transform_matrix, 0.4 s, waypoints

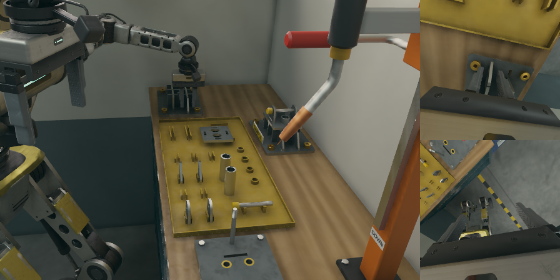R 349 -257 396, 0 0 -100, 0 -100 0, 110. L 270 573 40, 0 0 -100, -91 -41 0, 30. Base. Camera 683 -681 653, -22 84 -50, 96 27 4
right matrix: 1.000 0.000 0.000 0.349 0.000 -1.000 0.001 -0.257 0.000 -0.001 -1.000 0.396; gripper: 0.110
left matrix: 0.407 -0.913 -0.001 0.270 -0.913 -0.407 0.002 0.573 -0.002 0.000 -1.000 0.040; gripper: 0.030
base: 0.000 0.000 0.000

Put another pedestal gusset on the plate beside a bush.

left matrix: 0.408 -0.913 0.000 0.271 -0.913 -0.408 0.000 0.573 0.000 0.000 -1.000 0.061
